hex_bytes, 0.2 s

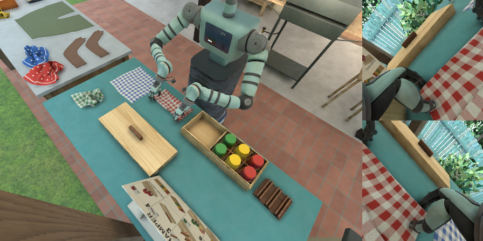R -108 853 748, 1 100 1, -70 1 -71, 40, tips 13 13 104, 18 65 105, 4 66 105. L 46 853 591, 1 100 1, 70 -2 72, 40, tips 13 -13 104, 18 -65 105, 3 -65 105. Base. Camera 1646, 6 83 55, 100 -7 0

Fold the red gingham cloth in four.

7FF80480480080080080F8008008008008008008008008008007FA80F80080080081580080080080080080080D7F97F7800800800
